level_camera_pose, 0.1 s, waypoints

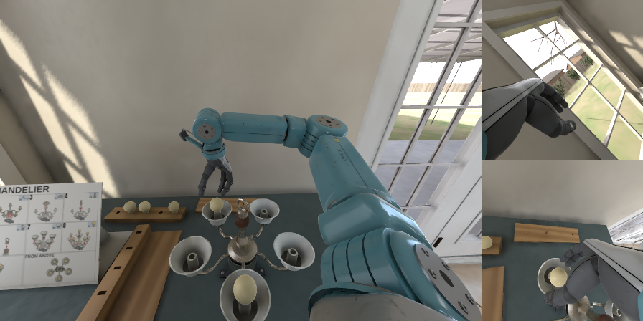R -93 306 425, -33 91 -24, 60 40 69, 68, tips 15 5 124, 21 89 126, 4 89 125. L -621 -159 -229, -47 82 33, 67 57 -47, 30, tips 16 -24 124, 21 -69 125, 4 -69 125. Base. Head -54 25. Camera 540, 0 42 91, 100 0 0
R477576356467591476560540569068t500500500i500500500m500500500 L345460193453582533567557453030t500500500i500500500m500500500 B500500500 E500500

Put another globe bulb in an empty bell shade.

R468580361459590487534528590069i500499499 L345460193454582533567557452030i501501500 E503500
